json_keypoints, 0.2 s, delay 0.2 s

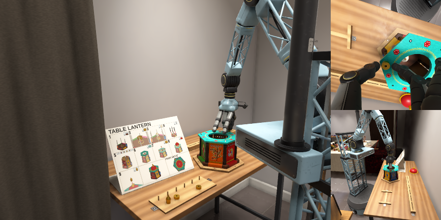R 604 3 983, 0 0 -100, -59 81 0, 30, tips 0 -28 176, 30 124 157, 0 26 178, -30 122 160. Base. Camera -551 699 1377, 94 -26 -21, -27 -96 -2
{"arm": {"points": [603.4, 2.7, 1103.1, 618.8, -17.8, 983.2, 589.1, 22.8, 983.0], "thumb": [0.0, -27.7, 175.7], "index": [30.3, 124.4, 156.9], "middle": [0.0, 25.9, 178.0], "ring": [-30.3, 121.8, 159.6]}, "base": [0.0, 0.0, 0.000]}

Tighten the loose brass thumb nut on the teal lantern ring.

{"arm": {"points": [603.6, 2.4, 1101.0, 616.4, -0.2, 981.0, 591.6, 5.7, 980.9], "thumb": [0.0, -20.7, 175.7], "index": [30.3, 124.4, 156.8], "middle": [0.0, 18.2, 177.0], "ring": [-30.3, 124.8, 156.6]}, "base": [0.1, 0.0, 0.000]}
